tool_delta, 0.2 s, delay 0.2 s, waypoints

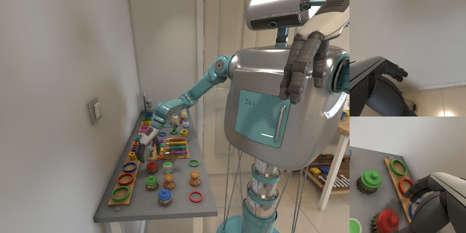R -141 481 722, 0 100 0, -80 0 -59, 71, tips 15 5 125, 24 90 125, 6 91 125. L 220 78 305, 0 100 0, 82 0 57, 96, tips 15 12 123, 21 -106 124, 4 -106 125. Base. Camera 570, -2 37 93, 100 5 0

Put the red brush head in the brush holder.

R500499517500500499494t500503500i500497500m500495500 L500500500 B500501501
